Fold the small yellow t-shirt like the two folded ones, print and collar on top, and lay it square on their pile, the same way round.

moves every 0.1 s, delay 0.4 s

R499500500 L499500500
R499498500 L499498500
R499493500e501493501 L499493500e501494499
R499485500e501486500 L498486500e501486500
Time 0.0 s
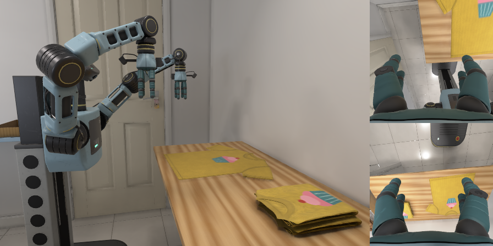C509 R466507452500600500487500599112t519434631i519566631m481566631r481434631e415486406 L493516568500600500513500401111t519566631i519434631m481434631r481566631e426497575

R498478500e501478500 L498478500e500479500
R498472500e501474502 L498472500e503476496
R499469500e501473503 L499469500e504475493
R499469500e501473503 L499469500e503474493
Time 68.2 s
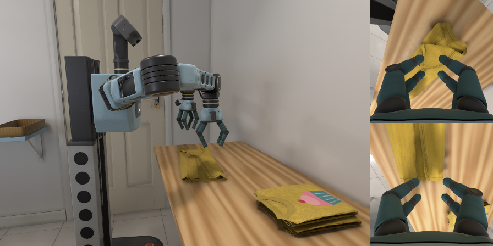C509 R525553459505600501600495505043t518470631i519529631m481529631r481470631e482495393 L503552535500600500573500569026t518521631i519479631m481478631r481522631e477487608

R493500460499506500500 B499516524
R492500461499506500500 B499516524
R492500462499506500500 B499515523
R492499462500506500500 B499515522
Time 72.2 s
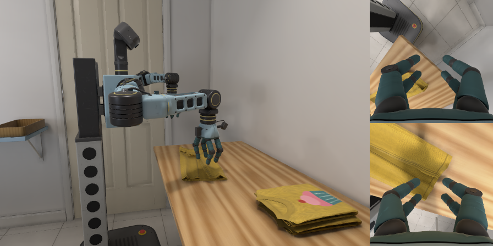C509 R519567454499600505551505414041t518472631i519529631m481529631r481471631e457515408 L480546594500600499554501584042t518529631i519471631m481471631r481529631e428491650

R495509498501522502500 L494496513
R496508498501520502500 L495496512
R497505498501514501500 L496497509
L497498505500500500500
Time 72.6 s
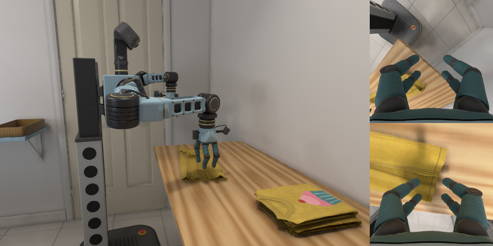C509 R518571453499600507527507404041t518472631i519529631m481529631r481472631e455517407 L479544599500600500553500585045t518531631i519469631m481469631r481530631e424492652

hold
L499500500
hold
hold
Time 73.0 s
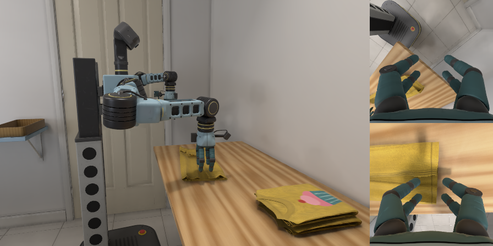C509 R517573452499600508505509400041t518472631i519529631m481529631r481472631e453517407 L477543603500600500553500585047t518532631i519468631m481468631r481531631e420493653

hold
R498509500
R498518500e500502500
R499523500e501502500
R499521500
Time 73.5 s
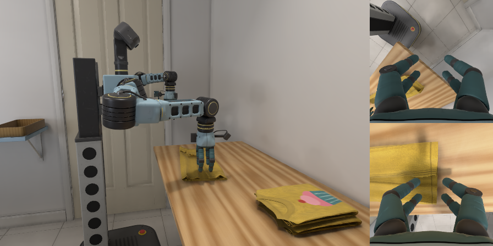C509 R517573452499600509505509400041t518472631i519529631m481529631r481472631e453517407 L477543603500600500553500585047t518532631i519468631m481468631r481531631e420493653

R499517500
R499514500
R499509500
R499506500
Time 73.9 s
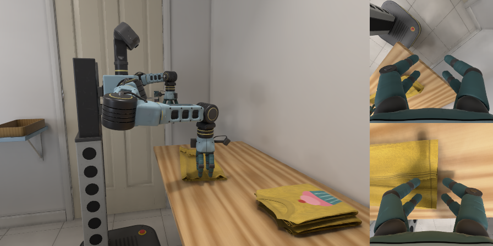C509 R517579452499600509505509400041t518472631i519529631m481529631r481472631e453517407 L477543603500600500553500585047t518532631i519468631m481468631r481531631e420493653

hold
R499503500
hold
hold
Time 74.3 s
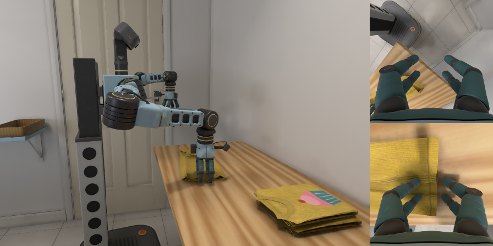C509 R517584452499600508505509400041t518472631i519529631m481529631r481472631e454517407 L477543603500600500553500585047t518532631i519468631m481468631r481531631e420493653

Rt500504500i500496501m500496501r500503500
Rt500510498i500486497m500486497r500516496
Rt500520494i500471490m500471490r500530489
Rt500525489i500463482m500462482r500537481
Rt500517494i500477490m500477490r500523490
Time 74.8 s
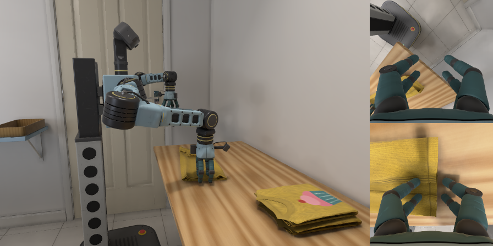C509 R517584452500600508505508400040t518472631i519528631m481528631r481472631e454517407 L477543603500600500553500585047t518532631i519468631m481468631r481531631e420493653

Rt500505500i500495500m500492498r500508498
Rt500502502i500500503m500497501r500503501
Rt500500501i500501502m500498501r500501501
Rt500498501i500504502m500501501r500498501
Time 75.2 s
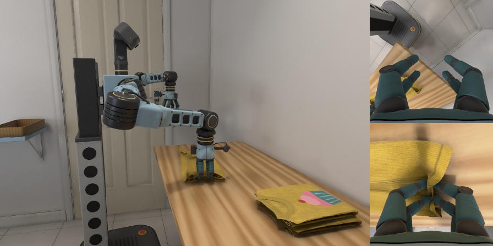C509 R517585452499600508505508400001t518489626i519506624m481509626r481492625e454517407 L477543603500600500553500585047t518532631i519468631m481468631r481531631e420493653

Rt500493502i500509503m500507503r500492503
Rt500491503i500512504m500511504r500487504
Rt500490503i500511503m500511503r500487504
Rt500491502r500488503
Ri500506501m500507501r500491501
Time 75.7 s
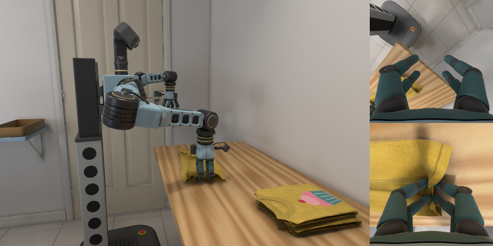C509 R517585452499600509505509400005t518488628i519509628m481510628r481491627e454517407 L477543603500600500553500585047t518532631i519468631m481468631r481531631e420493653

Rt500496501i500506501m500507501r500493501
Rt500502500i500501501m500501501r500501500
Rt500510497i500487496m500487496r500516495
Rt500520492i500473488m500473488r500531487
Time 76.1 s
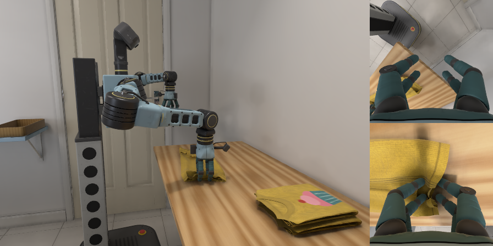C509 R517584453500600509505509400022t518479631i519518630m481517630r481481631e453517407 L477543603500600500553500585047t518532631i519468631m481468631r481531631e420493653

Rt500526488i500464479m500464479r500538479
Rt500517492i500475486m500475486r500526486
Rt500515494
Rt500517492i500476485m500474484r500526484
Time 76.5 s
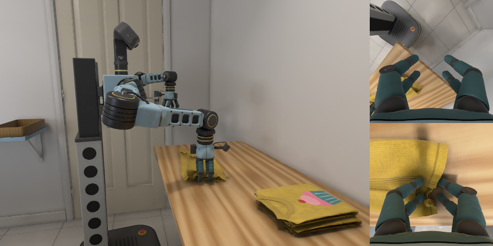C509 R517585453499600509505509400016t518482630i519514629m481514629r481484630e454517407 L477543603500600500553500585047t518532631i519468631m481468631r481531631e420493653

Rt500518492i500475484m500473483r500527483
Rt500518491i500474483m500472482r500528482
hold
Rt501519491
Rr500529482
Ri500473482
Rm500471481
Rt500519490r500529481
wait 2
R499492501
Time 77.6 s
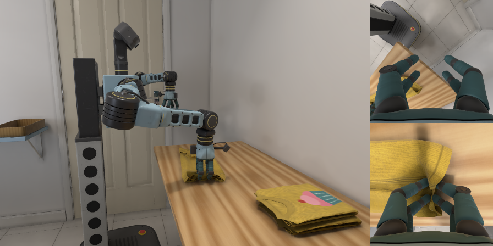C509 R517585452499600509505509400001t518489628i519507627m481508628r481491628e454517407 L477543603500600500553500585047t518532631i519468631m481468631r481531631e420493653

R499484503501500500500
R499477505
R499475507
R499472508501500500500e503502501
R499471510e505502501
R498470511500500500500e507501501
R498469514499500500500
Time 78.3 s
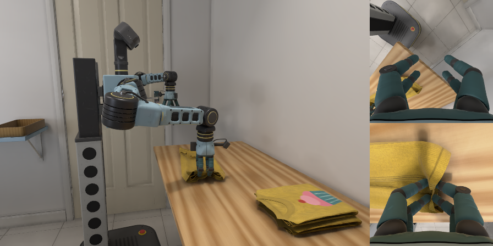C509 R517580453499600509505509401001t518489628i519507627m481507628r481491628e453517407 L477543603500600500553500585047t518532631i519468631m481468631r481531631e420493653

R498468516498500500500
R498468519497500500500
R498469522497500500500
R498470524496500500500
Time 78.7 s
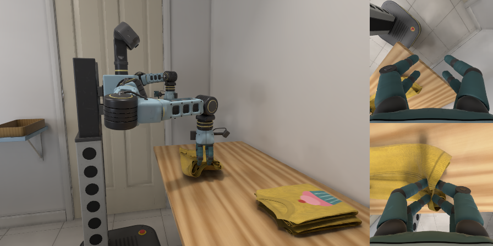C509 R517571456500599510505510401001t518489628i519507627m481507628r481491628e454517407 L477543603500600500553500585047t518532631i519468631m481468631r481531631e420493653

R498471526495500500500
R498472527495500500500i500472481
R497474529494500500500
R497476531494500500500
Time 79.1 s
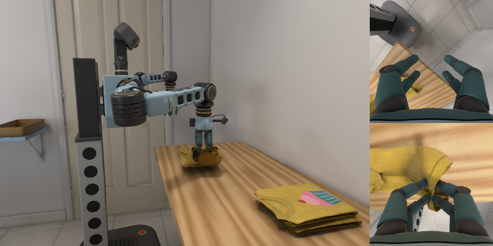C509 R516560463500600507505507400001t518489628i519507627m481507628r481491628e460515408 L477543603500600500553500585047t518532631i519468631m481468631r481531631e420493653

R497479533493500500500
R497482533493500500500
R497486534493500500500e538472528
R497489534492500499500
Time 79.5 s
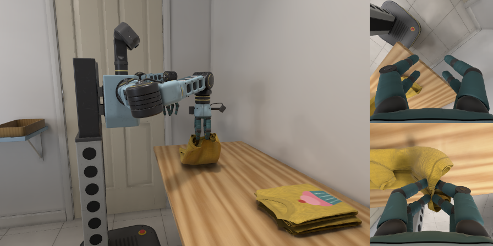C509 R516550472500600500505500400001t518489628i519507628m481507628r481491628e472509411 L477543603500600500553500585047t518532631i519468631m481468631r481531631e420493653

R497491533492500499500
R497493532493500499500
R497495530493500500500
R497496528493500500500
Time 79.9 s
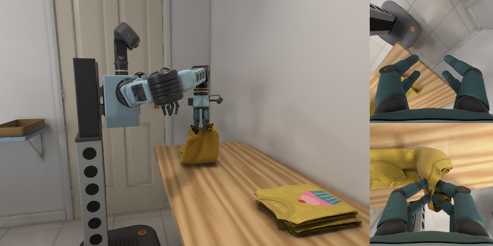C509 R515543485500600490505490401001t518489628i519507628m481507628r481491628e489497421 L477543603500600500553500585047t518532631i519468631m481468631r481531631e420493653

R498497526494500500500
R498499524495500499500
R498500516497500499500
hold
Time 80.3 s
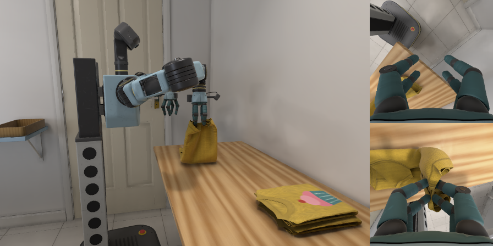C509 R515540496501598480505480402001t518490628i519507628m481507628r481491628e499490434 L477543603500600500553500585047t518532631i519468631m481468631r481531631e420493653

R499499501500500500500
R499499499
hold
hold
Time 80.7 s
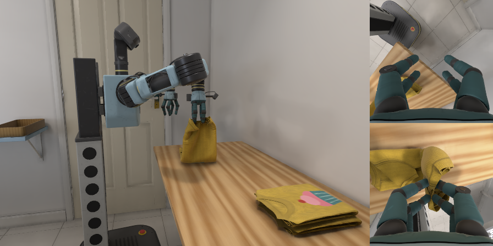C509 R514540503501597474505474404001t518490628i519507628m481507628r481491628e504487442 L477543603500600500553500585047t518532631i519468631m481468631r481531631e420493653

R499500507498500500500
R498501514497500500500e508492520
R498502521495500500500
R498503524495500499500
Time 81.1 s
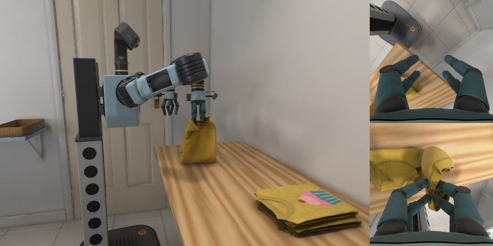C509 R514540503501597474505474404001t518490628i519507628m481507628r481491628e504487442 L477543603500600500553500585047t518532631i519468631m481468631r481531631e420493653

R497505525495500499500
R497507526494500499500
R497509527494500499500
R497510528493500499500e506493544
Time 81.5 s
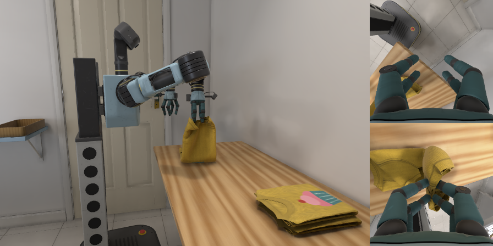C509 R514541509501595469505469405001t518490628i519507628m481507628r481491628e507484450 L477543603500600500553500585047t518532631i519468631m481468631r481531631e420493653

R497513529493500499500e502490546
R497515529493500499500e501494547
R497518527493500499500e501502546
R498520525493500500500
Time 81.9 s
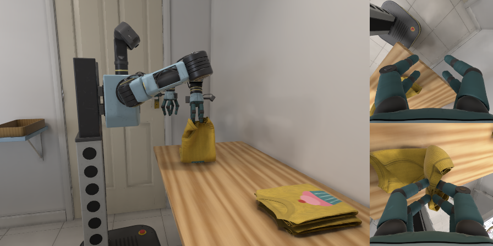C509 R513544519502592462504462408001t518490628i519507628m481508628r481491628e511483464 L477543603500600500553500585047t518532631i519468631m481468631r481531631e420493653

R498524523493500500500
R498525522493500499500i500471480
R497527520493500499500m500470480
R497527518493499499500
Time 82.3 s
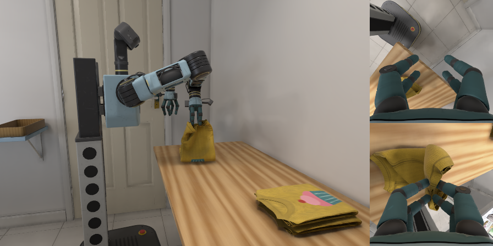C509 R513550529502588453504453412001t518490628i519507628m481508628r481491628e511482480 L477543603500600500553500585047t518532631i519468631m481468631r481531631e420493653

R498528516493499499500
R498528514494500499500
R499527512494500499500
R499527509495500499500
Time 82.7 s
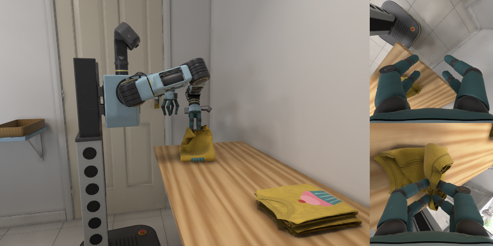C509 R512559536502583445504445417001t518490628i519507628m481507628r481491628e511488494 L477543603500600500553500585047t518532631i519468631m481468631r481531631e420493653

R499526507495499499500
R499525506496500499500
R498522505496500500500
R499520504497500500500
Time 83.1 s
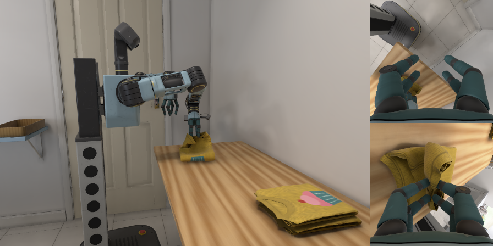C509 R512567541502579438504438421001t518490628i519507628m481507629r481491628e509494502 L477543603500600500553500585047t518532631i519468631m481468631r481531631e420493653

R499513501
hold
R499501499
hold
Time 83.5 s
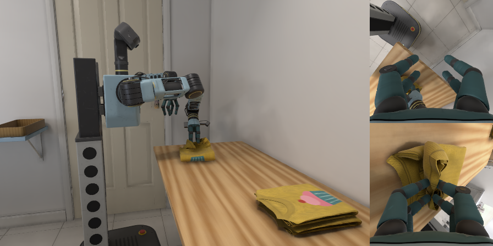C509 R512576543503575434503434425001t518490628i519508628m481507629r481491628e507501509 L477543603500600500553500585047t518532631i519468631m481468631r481531631e420493653

hold
R500501501504500500500t500516492i500473482m500473482r500527483
R500501503508500500500t500507498i500487493m500487493r500514493
R499501503513500501500t500496502i500504501m500504501r500497501
R499499502517500501500t500489504i500513503m500513503r500488503
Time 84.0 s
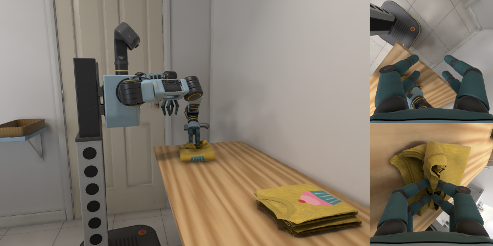C509 R512578544503574433504433426001t518490628i519508628m481507629r481491628e506504511 L477543603500600500553500585047t518532631i519468631m481468631r481531631e420493653

R499499501519500501500t500488503i500515503m500515503r500486503
R500499501520500501500t500490502i500513502m500513502
R500499501520500501500t500496500i500506500m500506500
R499498502520500501500t500498500i500503500m500503500r500497500
